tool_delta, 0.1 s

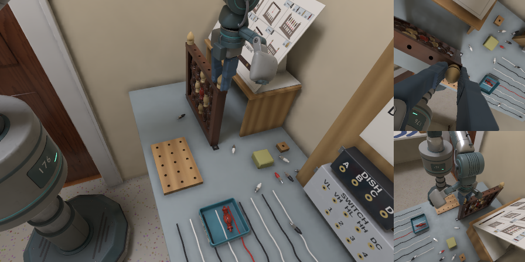R 96 398 546, 0 100 0, 54 0 -84, 26. Camera 690, 3 74 67, 100 -4 0

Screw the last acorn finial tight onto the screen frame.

R499500501500499512475
